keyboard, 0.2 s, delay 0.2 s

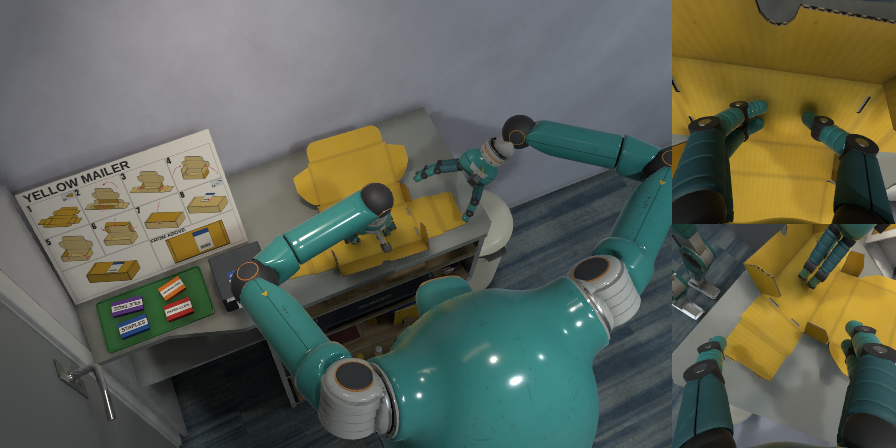R 199 1398 824, -62 76 -20, -74 -47 49, 126, tips 0 -75 146, 12 74 146, -12 74 147. L 22 1463 756, -6 98 17, -92 1 -39, 38, tips 0 28 144, 12 -25 144, -12 -30 146. Base. Camera 2332, -3 88 47, 100 4 0

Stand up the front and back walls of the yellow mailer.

R> a1 f6 w5 k6 e3 j2 L> z6
